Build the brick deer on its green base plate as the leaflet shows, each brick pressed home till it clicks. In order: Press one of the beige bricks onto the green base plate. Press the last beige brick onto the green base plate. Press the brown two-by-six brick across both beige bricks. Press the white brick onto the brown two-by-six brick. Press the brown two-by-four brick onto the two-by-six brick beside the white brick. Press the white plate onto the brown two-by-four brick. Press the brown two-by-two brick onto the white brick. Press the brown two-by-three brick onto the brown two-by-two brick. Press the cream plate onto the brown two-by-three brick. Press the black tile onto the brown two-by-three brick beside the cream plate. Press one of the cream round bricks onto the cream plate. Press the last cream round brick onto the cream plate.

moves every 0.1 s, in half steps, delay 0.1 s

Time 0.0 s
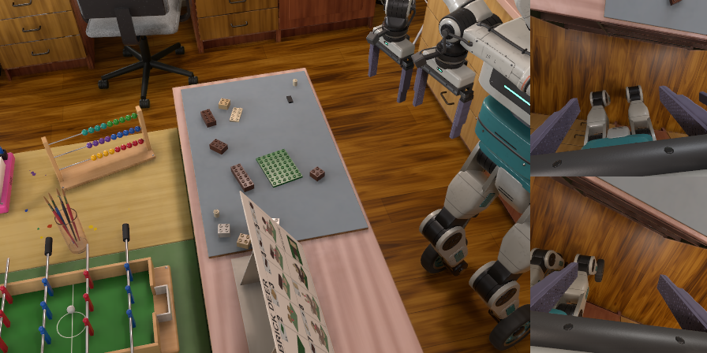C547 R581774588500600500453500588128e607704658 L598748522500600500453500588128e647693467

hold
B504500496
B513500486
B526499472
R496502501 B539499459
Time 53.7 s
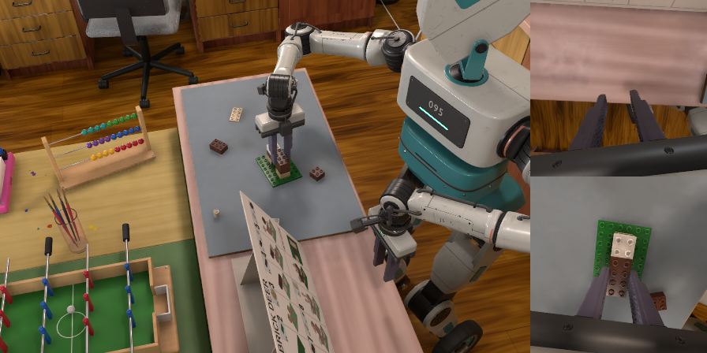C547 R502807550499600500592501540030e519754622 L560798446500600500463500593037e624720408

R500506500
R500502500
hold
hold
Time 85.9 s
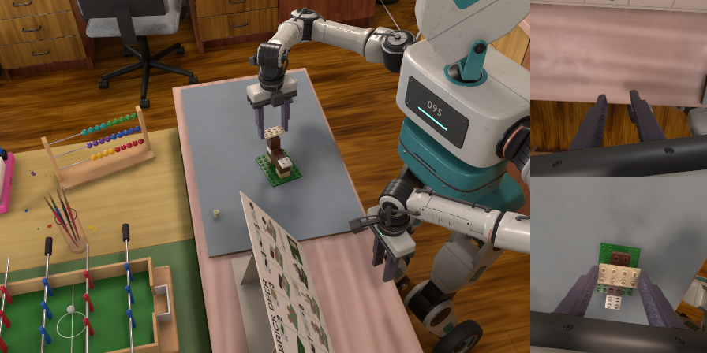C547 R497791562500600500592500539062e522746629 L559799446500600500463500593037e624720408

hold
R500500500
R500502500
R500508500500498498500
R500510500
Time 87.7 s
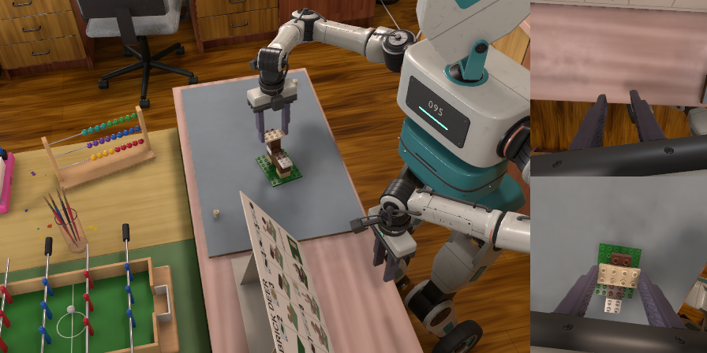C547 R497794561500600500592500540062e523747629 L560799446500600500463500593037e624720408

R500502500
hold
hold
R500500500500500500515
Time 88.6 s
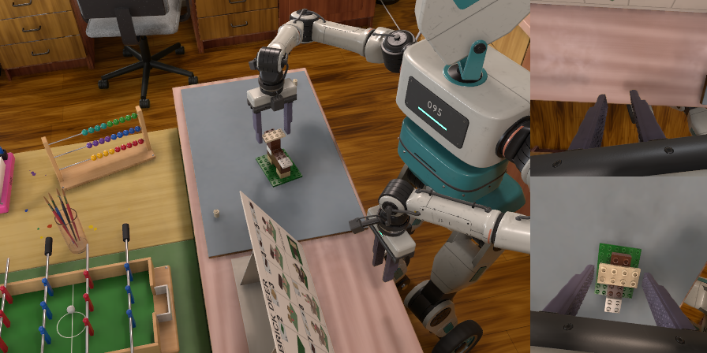C547 R497793561500600500592500539077e522747629 L559799446500600500463500593037e624720408

R485468463500520500500e473490460
R478472445500530500500e466478446
R475476434500536500500e466472440
R475478432500538500500e470466440 Le500502500
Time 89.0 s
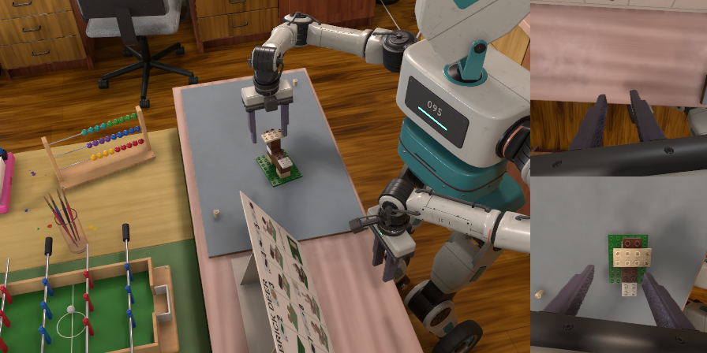C547 R494787552501600500597499522077e517744621 L559799446500600500463500593037e624720408

R475480432500538502500e474460442 Le500502500
R473482432498538502500e480464443
R473484432498538502500e481468435
R475484432500538500500e485468433
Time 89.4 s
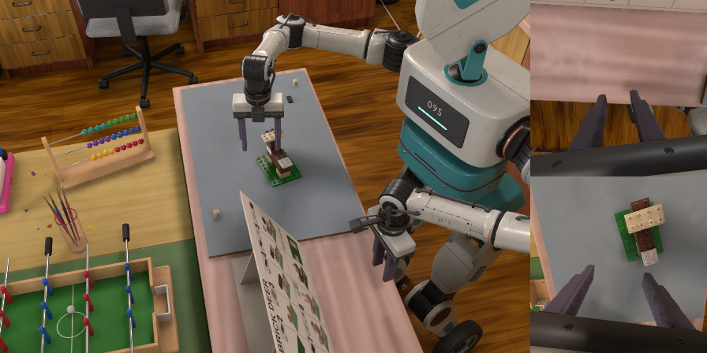C547 R488782537500600500600500493077e511736607 L559798446500600500463500593037e624720408

R475484432500538500500e489470433
R473488432498536502500e493478436
R475500438498534502500
R480508445498530502500
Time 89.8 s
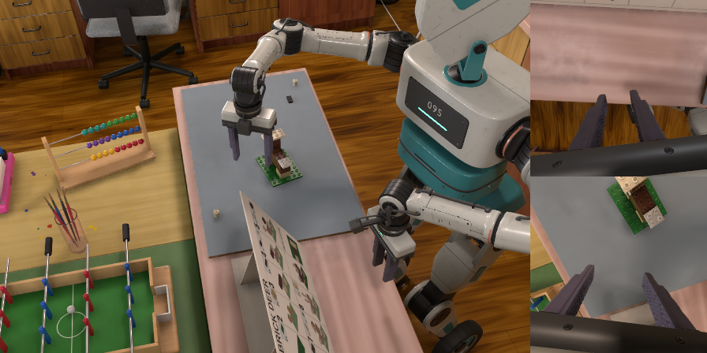C547 R482780522501600500594500465077e508730592 L559799446500600500463500593037e624720408

R485520461500522502500
R490526479500512502500
R495520492
hold
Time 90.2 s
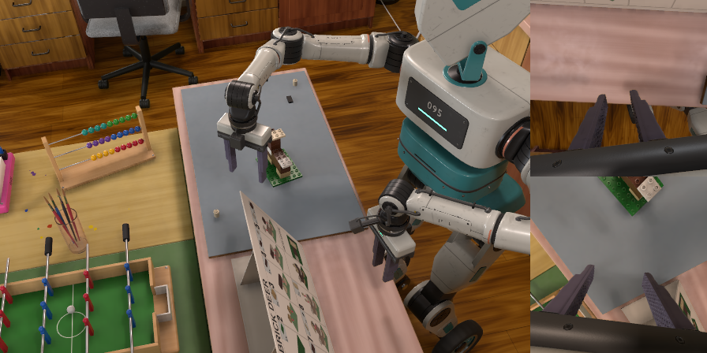C547 R479784514500600501588500452077e508731582 L559799446500600500463500593037e624720408

R500500500
hold
B500500499
B500500494
B500500485
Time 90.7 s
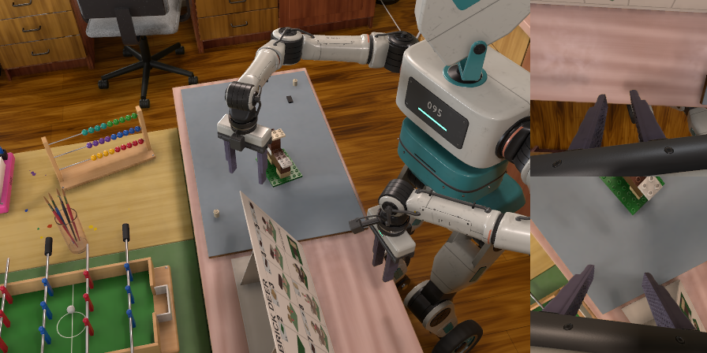C547 R479784514500600500588500452077e508731583 L559799446500600500463500593037e624720408

B500500474
R500500502 L498500502 B500500463
R500500504 B500500453
B500500444
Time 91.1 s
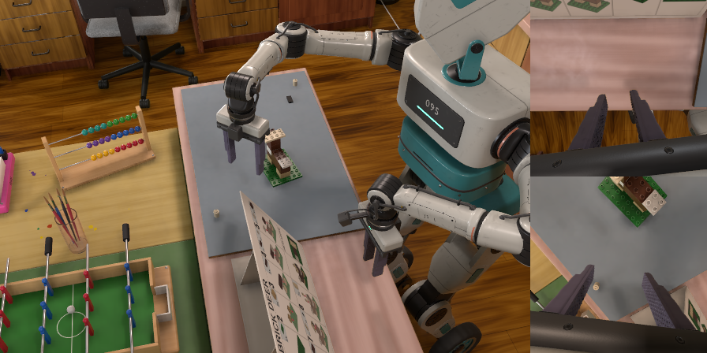C547 R478784525500600500584500446077e512731591 L553799451500600500470500595037e614720409

B500500437
B500500431
R500500500500502500500 B500500427
L499500503 B500500424
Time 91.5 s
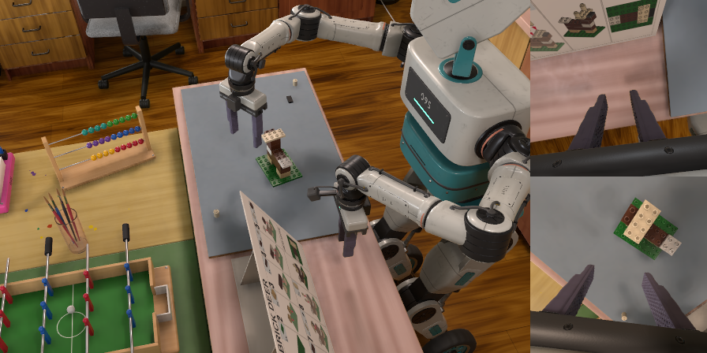C547 R478784554500600500572500431077e524731613 L537799467500600500489500599037e590720414

R501500502 B500500422
B500500423
B500500425
B500500428
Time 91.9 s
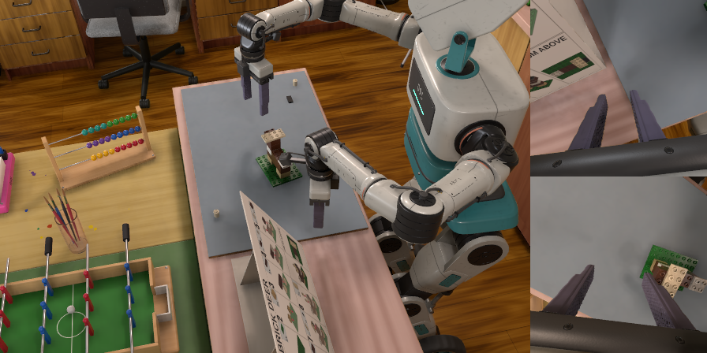C547 R486784589500600500553500415077e544731635 L523799490500600500512500599037e561720426

B500500433
B500500440
R499500499 L500500497 B500500448
B500500457
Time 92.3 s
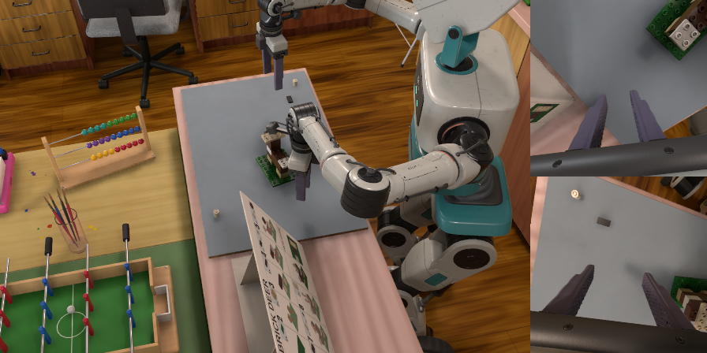C547 R500784617500600500534500406077e566731650 L515799513500600500533500595037e539720442

B500500466
R500500497 B500500477
B500500488
R498500496500498500500 L500500497
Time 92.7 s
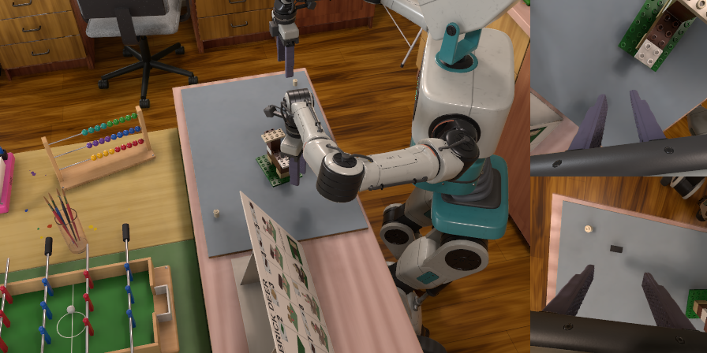C547 R509784630500600500524500403077e578731656 L513799525500600500543500590037e530720452

R498500499
hold
hold
R502510501500500500476 L487492497
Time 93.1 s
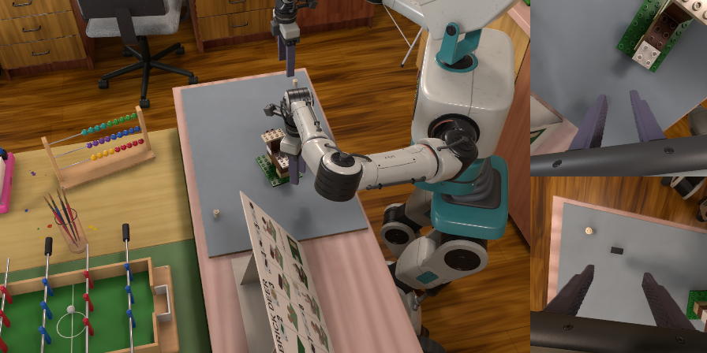C547 R509784630500600500524500403077e579731656 L513799525500600500543500590037e529720452

R503524502 L471486492500502500500
R503556505500502500500 L446492485500504500500
R504586508 L421506480500504500500
R504596508500502500500 L406516476500506500500
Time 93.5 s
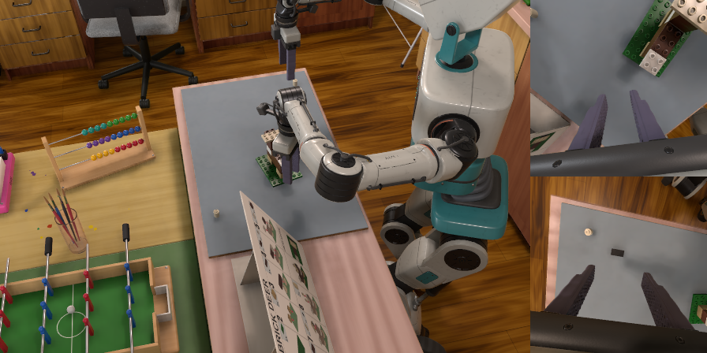C547 R510790631499600500524500403065e580734657 L507797523500600500545500590037e529721452

R505588507500502500500 L402520476499506502500e489514517
R503566502 L403522474499506502500e487510526
R502544501 L400522474500506503500
R499522502 L400524474500506503500
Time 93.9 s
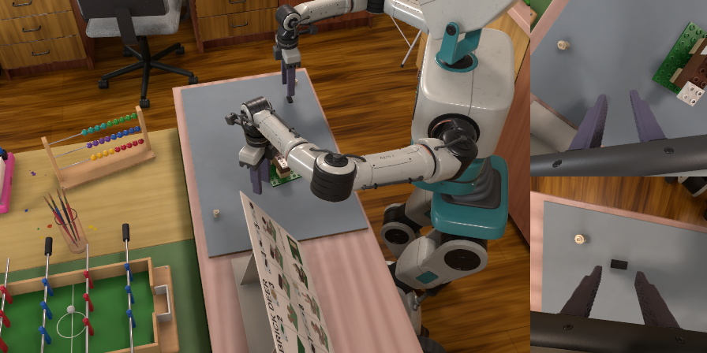C547 R511809632500600500522500403053e581742658 L486801518501600500548500588037e527724456

L402524476500506503500
L412524479
L422526482499504502500
L444524486
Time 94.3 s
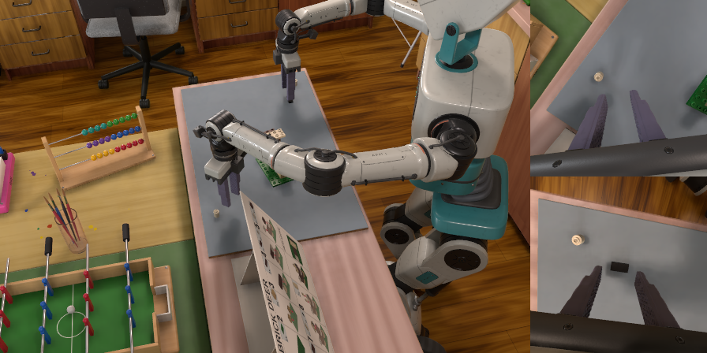C547 R511812632500600500522500403053e581744658 L465806512501600500552499586037e523731465

L467522494500502503500
L482512496
hold
L499500502
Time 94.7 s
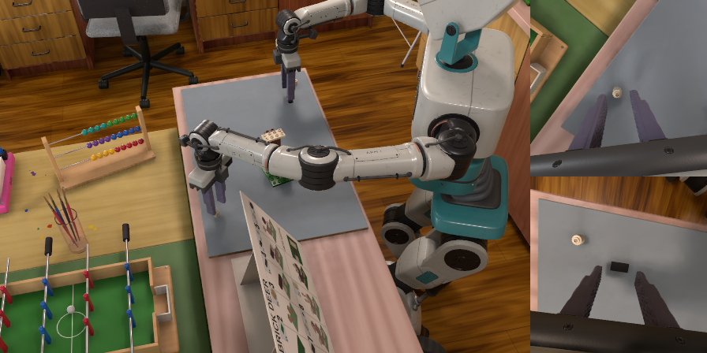C547 R511812632500600500522500403053e581744658 L457811510501600500553499585037e521735472

hold
R500502500
R500512500500502500500
R500524500
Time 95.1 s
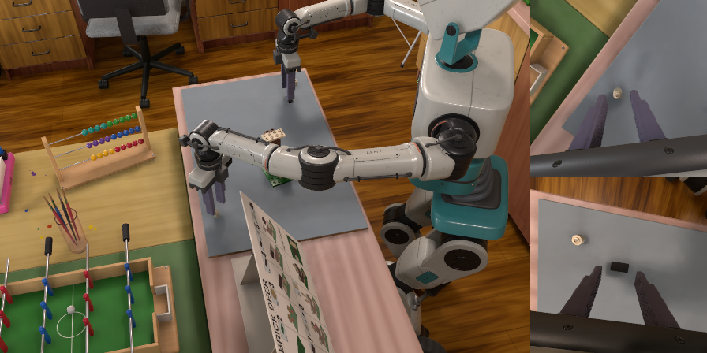C547 R511812632500600500522500403053e581744658 L456811510500600500553500585037e521735472

R498530499
R498528499
R500522500
R500514500
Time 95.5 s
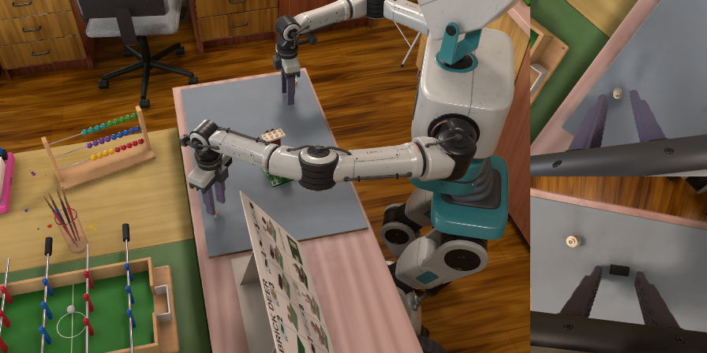C547 R511818632500600500522500402053e581746658 L456811510500600500553500585037e521735472

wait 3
R500500500500500500460
R500500500500500500460
R500500500500500500460
hold
